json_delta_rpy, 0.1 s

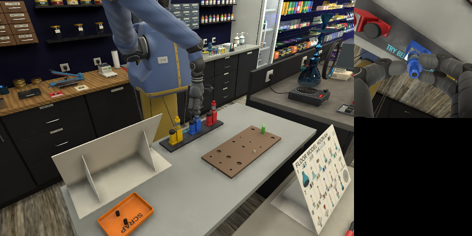R 541 -26 138, -1 -1 -100, 66 -75 0, 17, tips 0 -21 158, 15 18 159, -15 18 159. Base. Camera 1379 -538 640, -80 37 -48, 44 89 -5

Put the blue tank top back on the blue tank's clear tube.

{"arm": {"rotation": {"roll": 0.0, "pitch": -0.1, "yaw": -10.7}, "grip": 0.01}}
